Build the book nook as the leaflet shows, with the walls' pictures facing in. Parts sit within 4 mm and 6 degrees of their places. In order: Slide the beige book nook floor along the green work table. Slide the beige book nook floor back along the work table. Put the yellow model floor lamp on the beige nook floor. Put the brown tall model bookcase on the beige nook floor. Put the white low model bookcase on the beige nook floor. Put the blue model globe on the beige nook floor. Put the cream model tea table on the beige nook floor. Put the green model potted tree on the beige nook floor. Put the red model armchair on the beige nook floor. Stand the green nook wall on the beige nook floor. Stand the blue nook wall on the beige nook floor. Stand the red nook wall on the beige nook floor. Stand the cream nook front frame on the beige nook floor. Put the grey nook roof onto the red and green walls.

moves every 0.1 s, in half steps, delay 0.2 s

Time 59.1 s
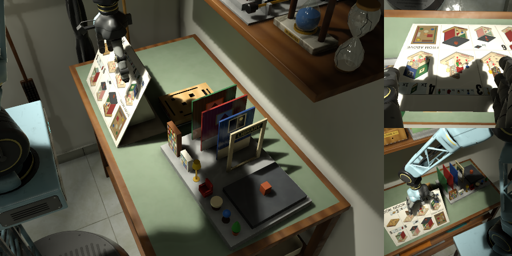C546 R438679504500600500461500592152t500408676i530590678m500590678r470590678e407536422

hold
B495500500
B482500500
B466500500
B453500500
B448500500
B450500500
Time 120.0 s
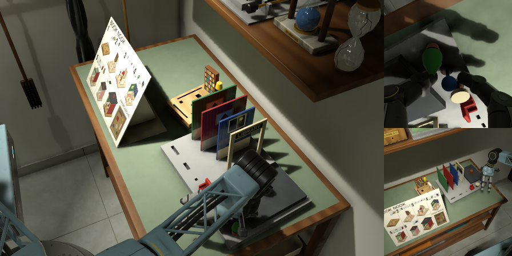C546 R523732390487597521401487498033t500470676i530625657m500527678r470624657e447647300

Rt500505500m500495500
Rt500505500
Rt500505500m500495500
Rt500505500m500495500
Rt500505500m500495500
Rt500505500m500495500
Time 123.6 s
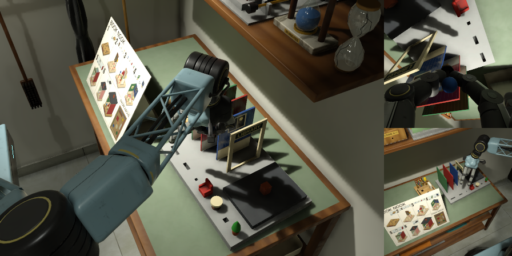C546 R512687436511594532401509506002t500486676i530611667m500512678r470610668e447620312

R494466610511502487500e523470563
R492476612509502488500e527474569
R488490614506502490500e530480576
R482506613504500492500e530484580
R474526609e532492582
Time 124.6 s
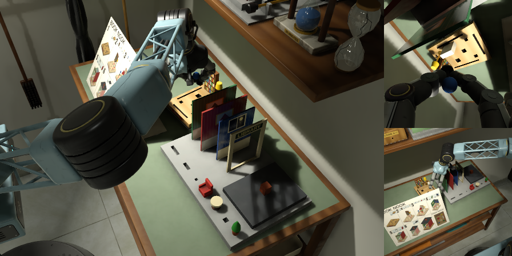C546 R503687492521590538402519507002t500486676i530611667m500512678r470610668e462610351

R478576585485490523500e542564612
R474582579485488525500e538572612
R469588563485486525500e531576600
R464592544485484523500e524576581
R467586524489486517500e517566555
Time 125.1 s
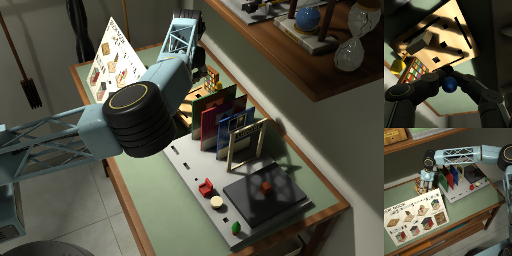C546 R496708513499596527400500496002t500486676i530611667m500512678r470610668e473625379

R479572511494492510500e511548527
R492546502498496504500
R496522500
hold
hold
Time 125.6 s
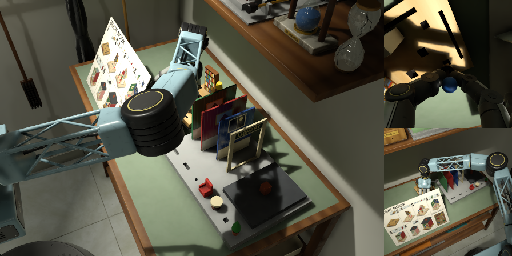C546 R490726518486597519401488488002t500486676i530611667m500512678r470610668e477640392

hold
hold
R500504500
R498510498
R498514500
R500514500
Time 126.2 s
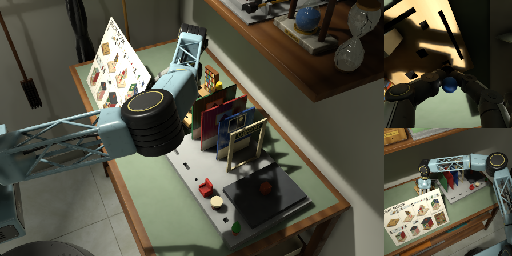C546 R490727518486597519401488488002t500486676i530611667m500512678r470610668e478641392

R500514500
R500512500
R500508500
hold
hold
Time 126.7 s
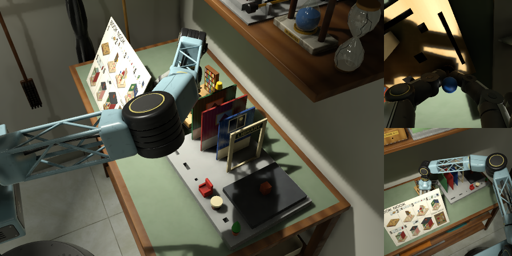C546 R490730518486597519401488488002t500486676i530611667m500512678r470610668e478642392

hold
Rt500502499m500497499
R500502500t500501500m500499500
Rt500499500m500501500
hold
Rt500498500m500501500
Rt500498500m500501500
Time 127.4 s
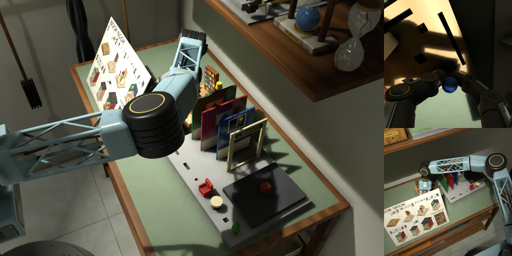C546 R490731518486597519401488488004t500485676i530611667m500513679r470610668e478642393

Rt500494500i500501499m500505500r500501499
Rt500492500i500507495m500508500r500507495
Rt500490499i500510493m500510499r500510493
Rt500489499i500510492m500511499r500509493
Rt500492500i500507494r500507494
